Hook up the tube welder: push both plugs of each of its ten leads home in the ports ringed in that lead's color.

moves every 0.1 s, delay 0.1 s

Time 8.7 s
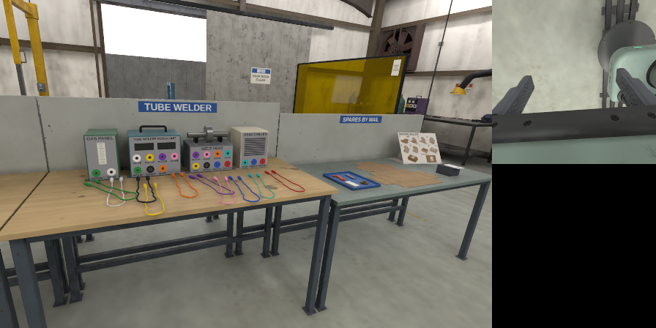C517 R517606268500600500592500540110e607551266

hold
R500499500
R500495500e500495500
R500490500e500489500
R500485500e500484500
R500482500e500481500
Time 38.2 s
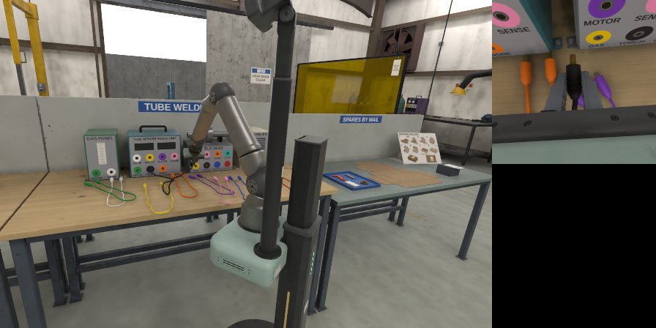C517 R431615619474576559592500540018e478512523

R548510522
R540515524
R529519526
R512515525
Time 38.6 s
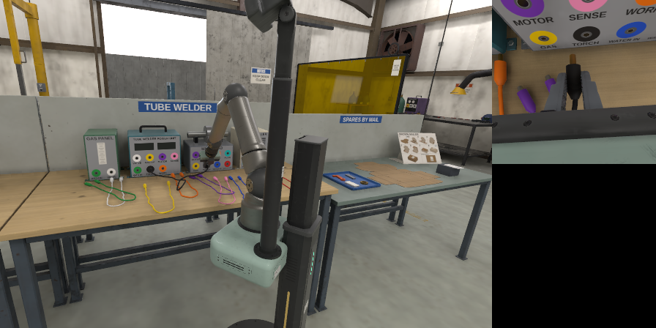C517 R451621631474576559592500540018e493514536

R500508520
R495503512
R497500507
hold
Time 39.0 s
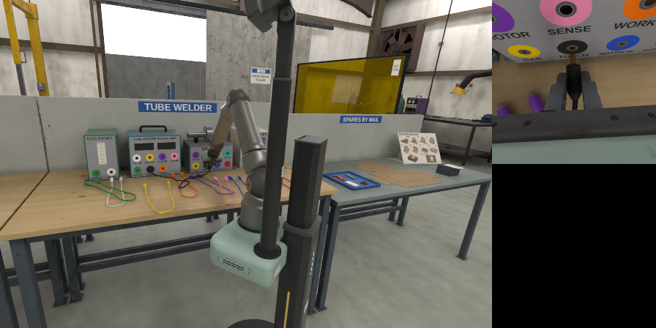C517 R450624637474576559592500540018e494517541

hold
R500500500501499500500
hold
hold
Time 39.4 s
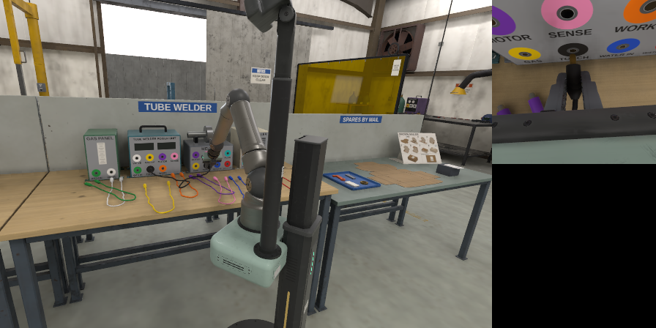C517 R450623637473576560591500541018e493518542

R499501501500502500500
R499501503499504500500
R498501506
R498501507
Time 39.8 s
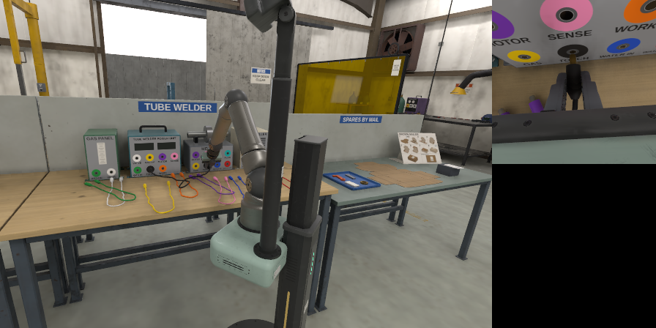C517 R450624638475576560593500538018e492518541

R497501508501500500500
R497500508
R498500506501500500500
hold
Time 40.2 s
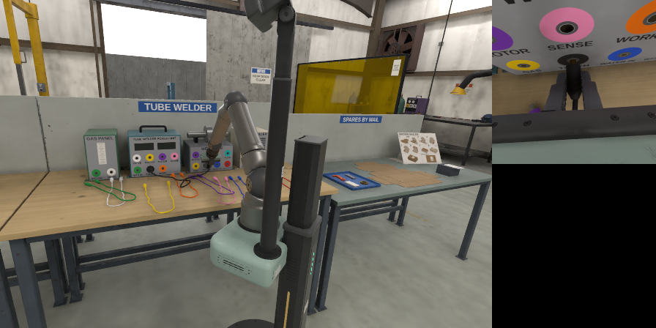C517 R448624641476576560593500537018e491520543

hold
R498500505
R497500508501500500500
R496500511
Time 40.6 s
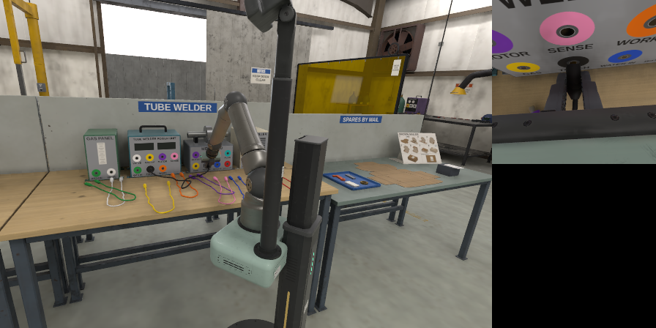C517 R448624641476576561593500537018e491521544

R495499512502500501500
R496500510
hold
hold
R498500505501500500500
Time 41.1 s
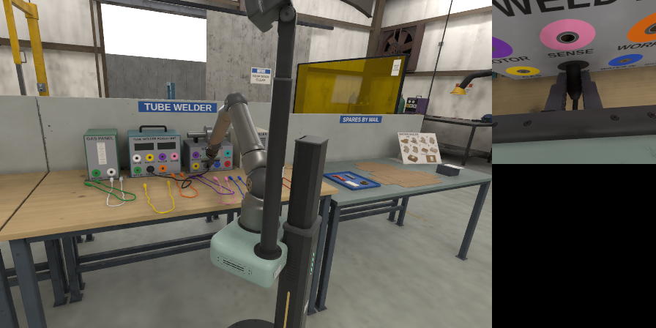C517 R448624643476576560593500537018e491521545

R500500501500500500515
R500500500
hold
hold
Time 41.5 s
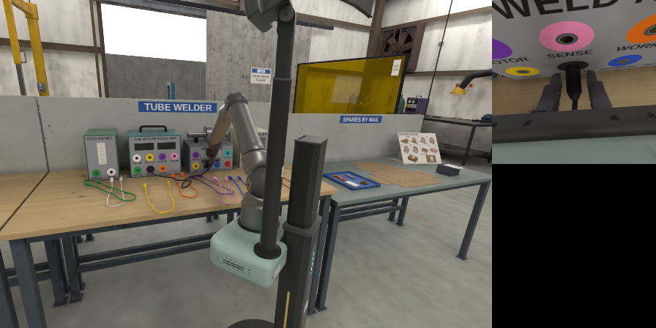C517 R448624643476576560593500537033e491521545

R500499499
R502495497
R503489493
R506481487
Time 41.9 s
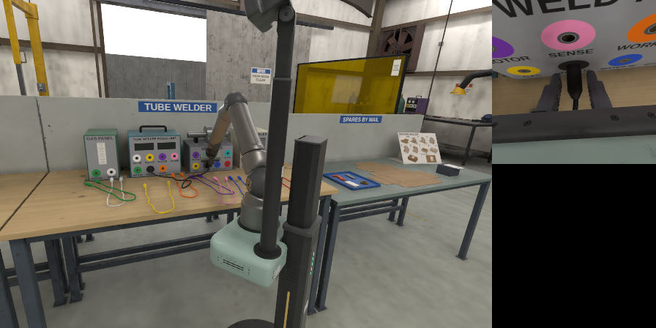C517 R448623642476576560593500537033e491520544

R510474480499500500493
R520475474498499499500
R531481471497499499500e536477480
R539494473496499499500
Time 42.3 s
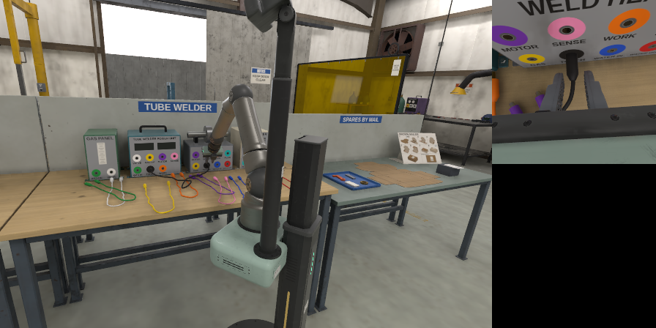C517 R453613634476577559593500538026e498511536

R544506476496499499500
R545515478497499499500
R543518479497499499500
R538520483497499499500
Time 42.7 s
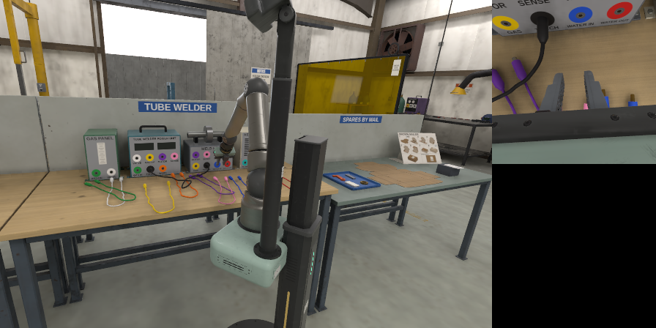C517 R474616622476580555592500539026e516505530

R531520488498499499500
R521516492
R513511495499500500500
R507506497
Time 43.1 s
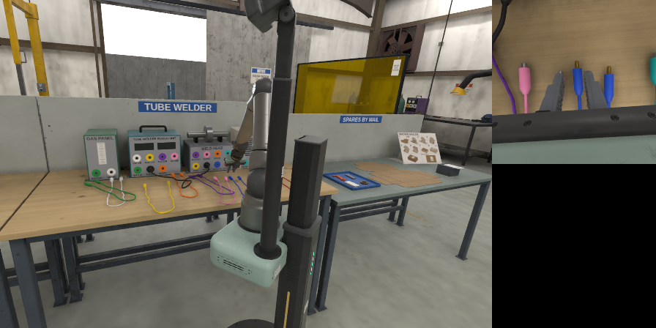C517 R486623617477582553592500540026e521506532

hold
hold
hold
R500503502
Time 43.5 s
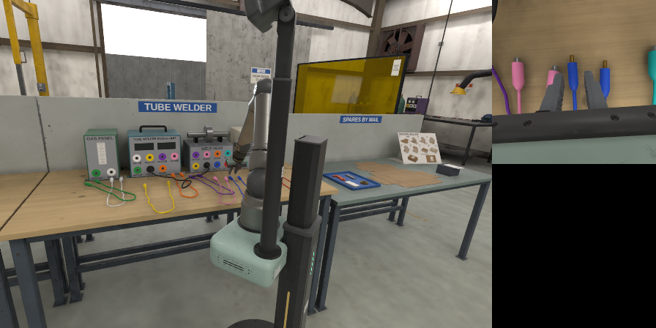C517 R487624617477582552592500540026e522506532

R499508504
R498513506500501500500
R497516506
R497516505
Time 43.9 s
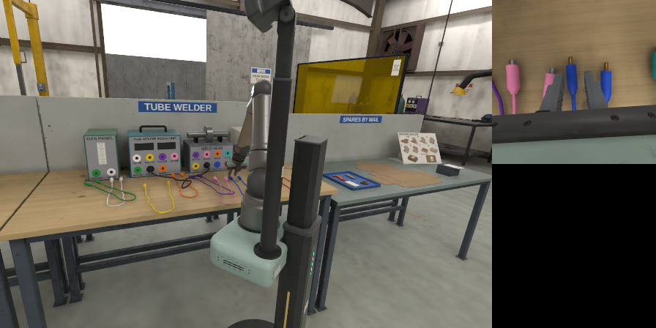C517 R487628618477582552592501539026e519508535

R499512503
R500507501
R500504500
hold
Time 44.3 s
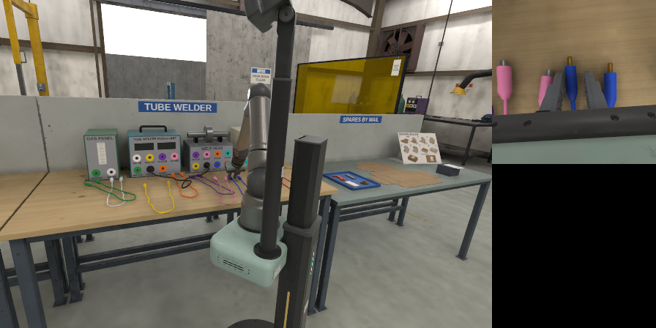C517 R486633620477582553592500539026e516511539

hold
R500500500500500500474
hold
hold
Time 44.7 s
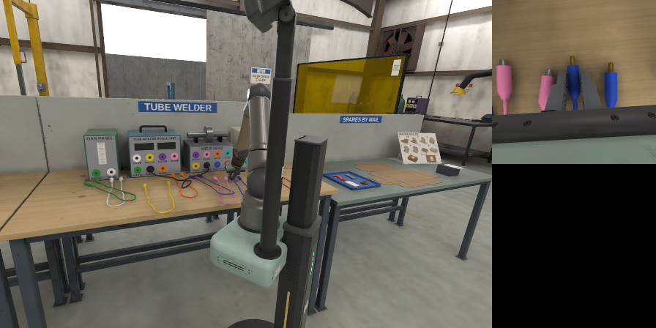C517 R486633619477582553592500539014e515511539

hold
R501497500
R501491499
R496483502
R488476509
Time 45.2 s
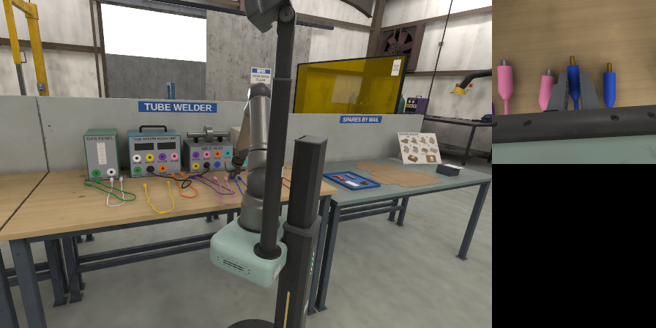C517 R486631619477582553592500539014e516510538

R479478520
R471487531
R467496538
R469500539
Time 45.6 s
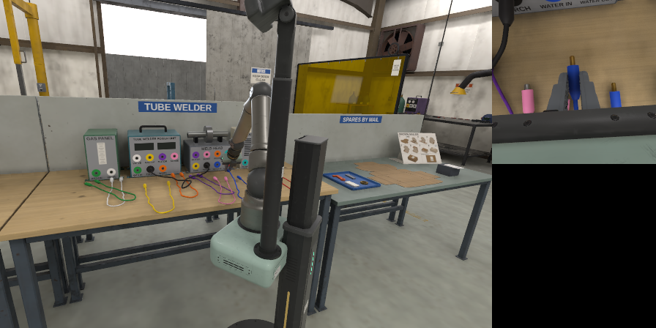C517 R476623630477582552592500539014e516513541

R476501534
R485501526
R492500518e500511512
R496500510e502507507
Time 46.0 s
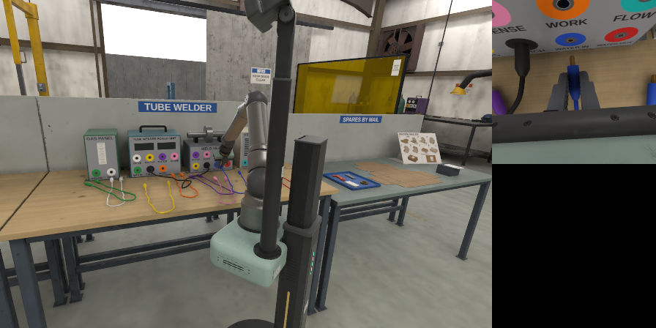C517 R467623642477582552592500539014e513519548

R499500504e501503503
R499500501
hold
hold
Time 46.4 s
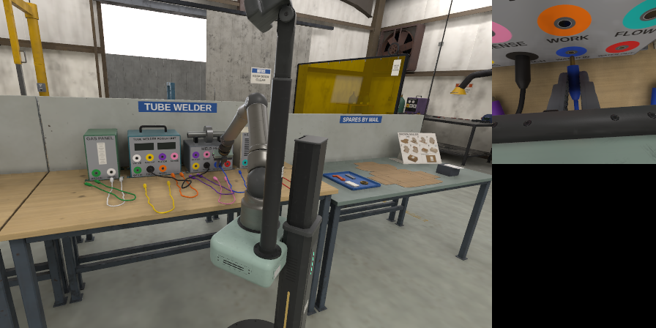C517 R466623645477582553592500539014e513521550

hold
R499500501
R498501502
R498502504
R498502506
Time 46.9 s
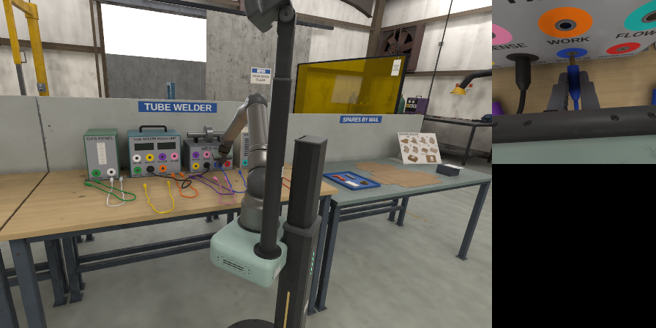C517 R465623645477582553592500539014e513521551

R497500508
R496499509501500500500
R497500507
hold
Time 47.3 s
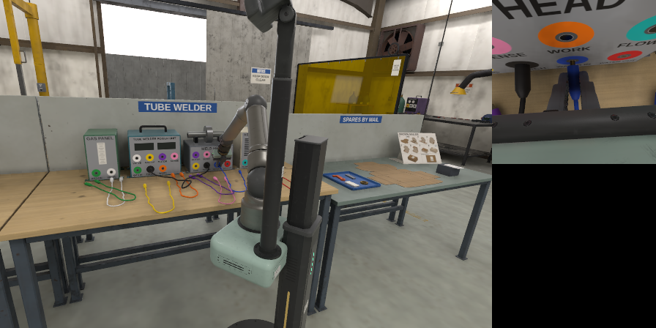C517 R464624648477582553592500539014e513523552

hold
R497500506501500501500
R496500509502500501500
R495500511
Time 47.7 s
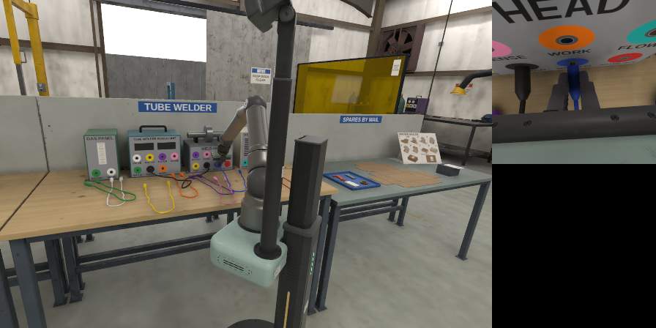C517 R464624648477582553592500539014e513524553

R494500512502500501500
hold
hold
R498500505501500501500
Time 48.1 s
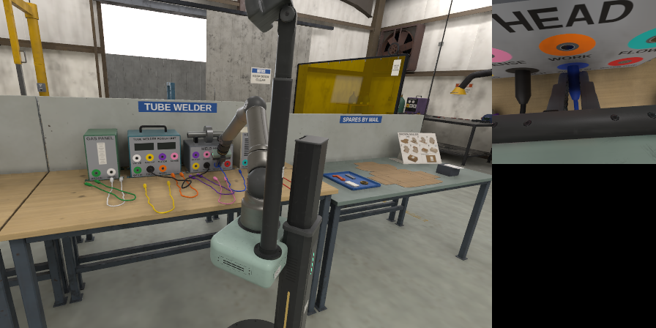C517 R464624649478582553592500539014e512525553

R500500501500500500515
R500500500
hold
hold
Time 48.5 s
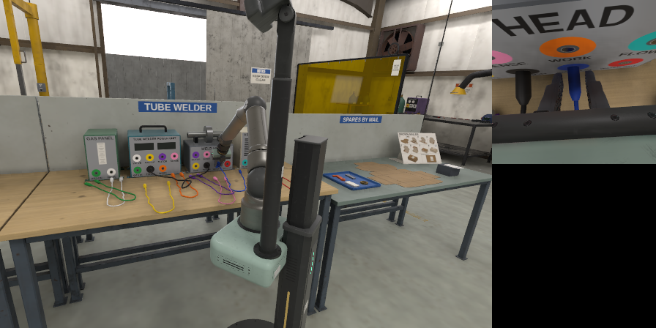C517 R463624650478582552592500539029e512524553

R501499499
R502495496
R504489492
R506480486
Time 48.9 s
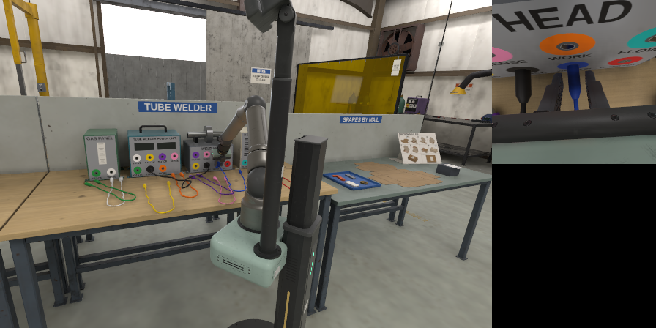C517 R464623649478582553592500539029e513523552

R512474482500500500503
R525474483
R538480489
R547491498499499500500
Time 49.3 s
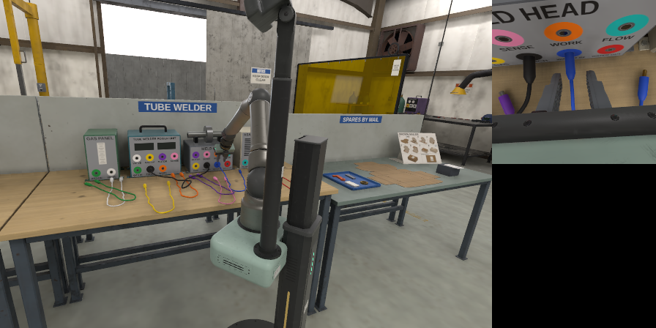C517 R470613642478582553592500539032e518515544

R550500505
R551504509500499500500
R551504509
R552505508500499500500e544513500
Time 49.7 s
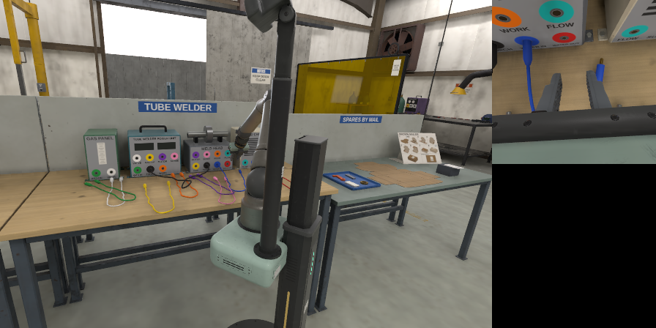C517 R492611643477582552592500540032e535515542

R552505508
R552504509500499500500
R550504509500498500500
R551505508
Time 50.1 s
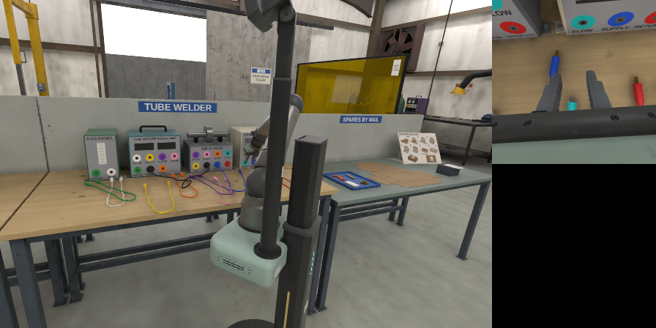C517 R514613647477582552591500542032e553521542

R552505508
R550508509500499500500
R548513510
R541517510
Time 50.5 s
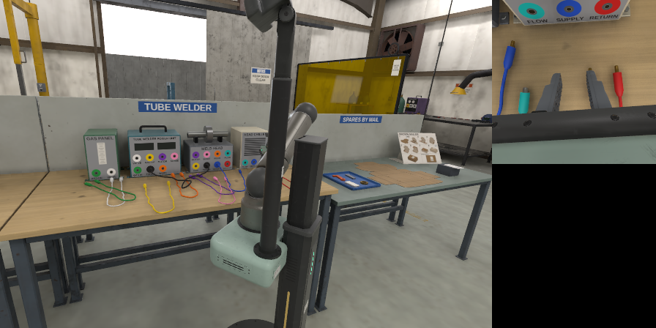C517 R537616651476582551590500543032e568530541

R533518508
R524515506
R515510504
R506505502
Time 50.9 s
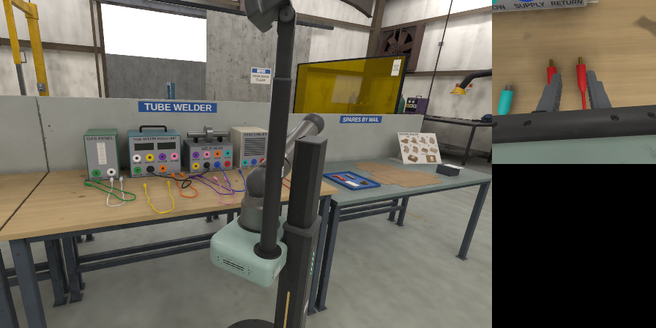C517 R552623655475582551590500543032e576539542

R502502501
hold
hold
R499503502
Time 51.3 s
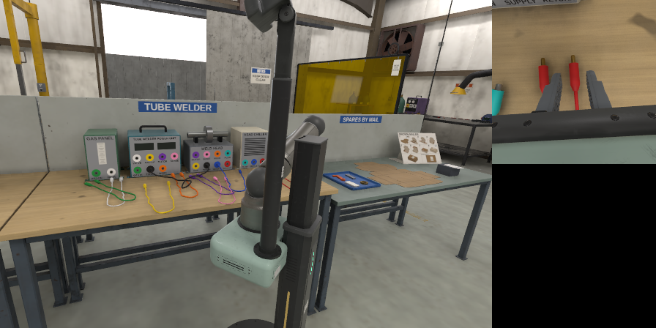C517 R554624656475582551590500543032e577541543

R498507503
R497513505
R497517506501499500500
R498517505
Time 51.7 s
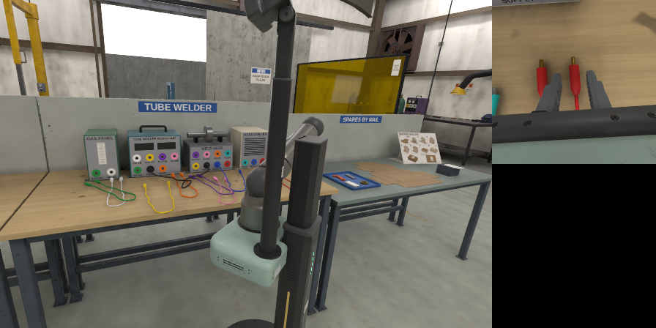C517 R553628657475582551590500544032e577543545

R499512503
R499507501
R500504501
hold
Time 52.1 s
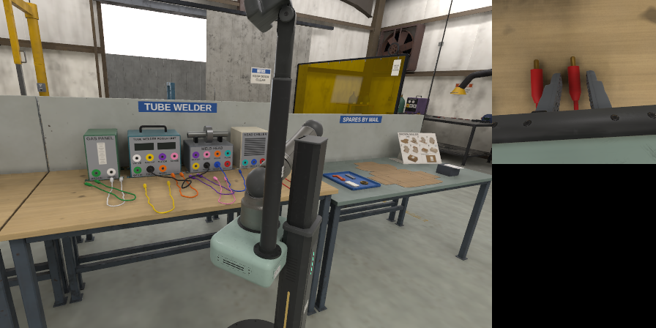C517 R553633659475582552590500544032e577547547

hold
R500501500500500500468
hold
hold
hold
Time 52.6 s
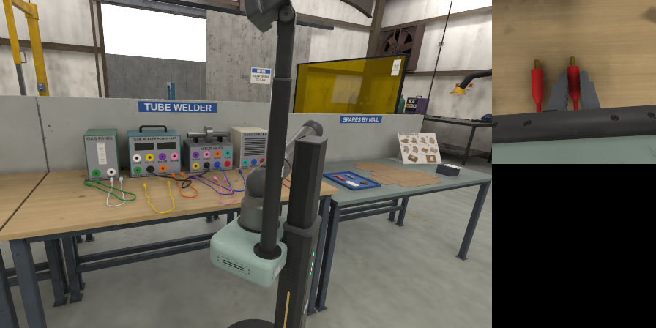C517 R552633659475582552590500544014e577547547

R501500500
R501496500
R501490499
R498481500500501500500
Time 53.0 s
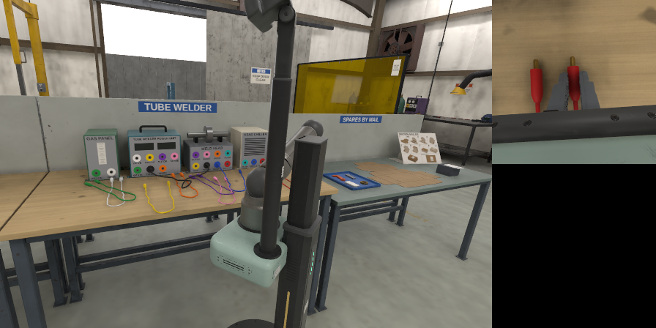C517 R553632659475582552590500544014e577546547

R494476503499502500500e494489498
R484480515499502500500
R476488526500503500500
R475497531
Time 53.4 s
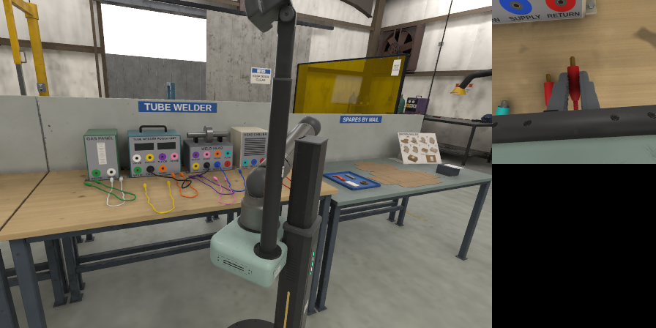C517 R548623663476582552591500542014e574543547

R480500530500502500500
R487501524
R491501517
R496500511
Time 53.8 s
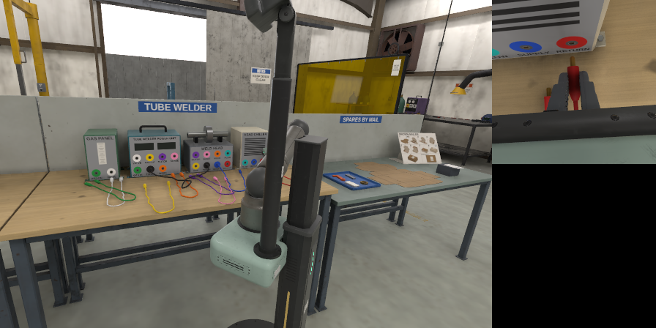C517 R540623674477582552592500540014e564548557

R498500506
R499499503
hold
hold
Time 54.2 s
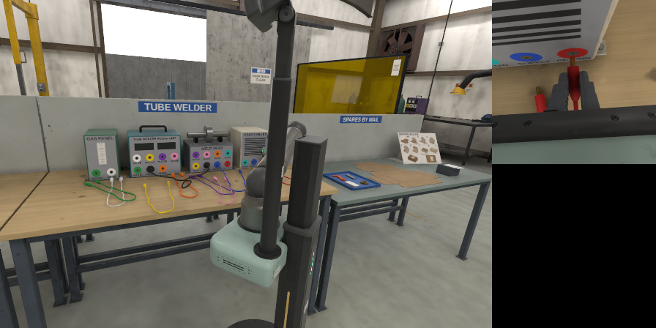C517 R539623677477582552592500540014e562550559

hold
R500500500
R499501502
R498502504
R497502506
R496501508501500500500
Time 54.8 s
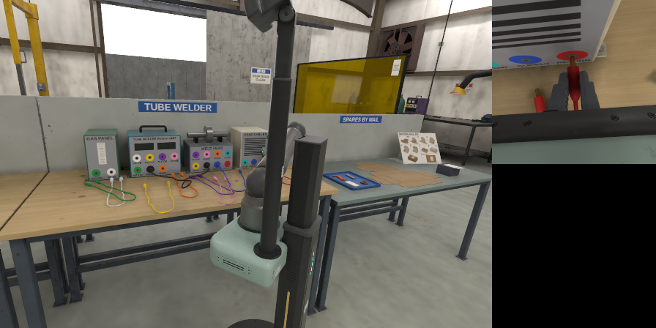C517 R539624678478582552592500539014e561551560

R496500508
R496500506
R498500503501500501500
hold
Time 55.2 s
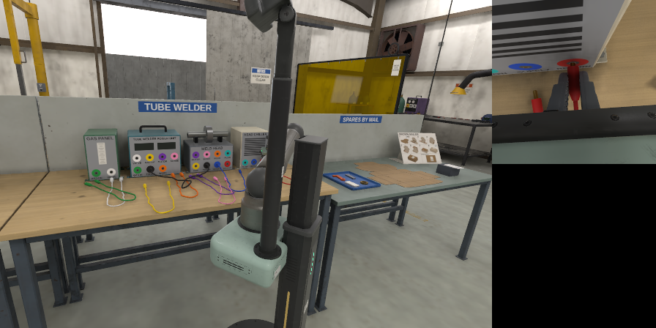C517 R538624680478582553592500539014e559553562

hold
R496499506501500500500
R494499509
R492499511
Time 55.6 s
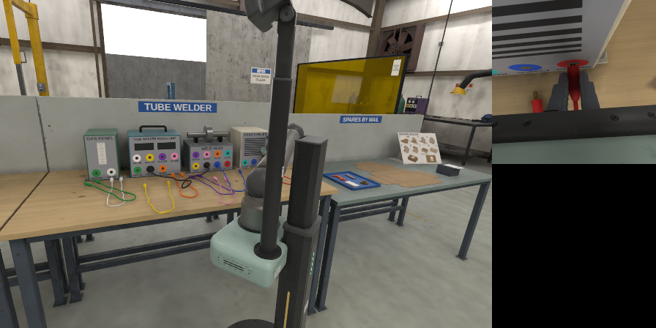C517 R538624680477582553592500539014e559554562

R492499512
R493499510
R493499510503500501500
hold
hold
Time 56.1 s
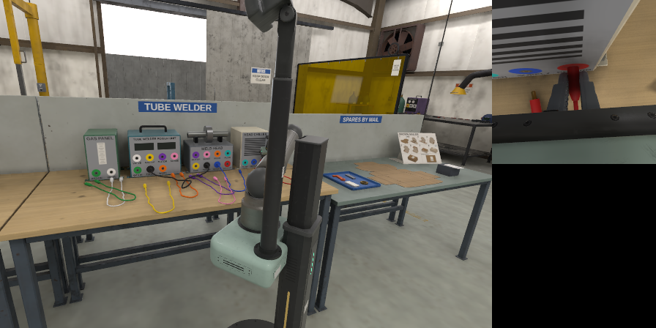C517 R537624681478582552592500539014e558555563

R496500505501500501500
R499500501500500500515
R500500500
hold
hold
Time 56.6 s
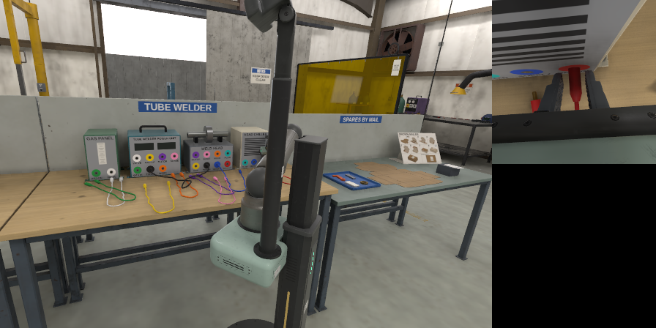C517 R537624681478582552592500539029e558554563

R500499499
R501495496
R503489492
R505480485500498500500
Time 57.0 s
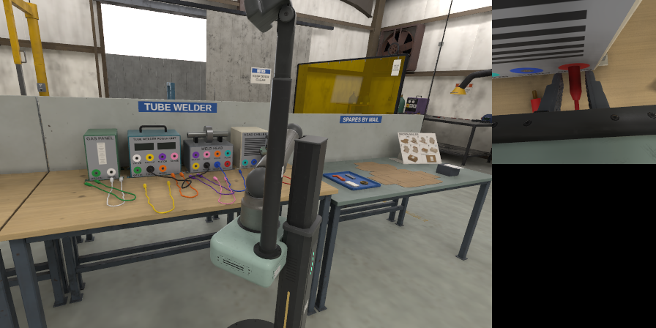C517 R537623681478582552592500539029e558553562

R504475478500496500503
R494483470500494500500
R480497466500493500500e513478478
R474513473500493500500
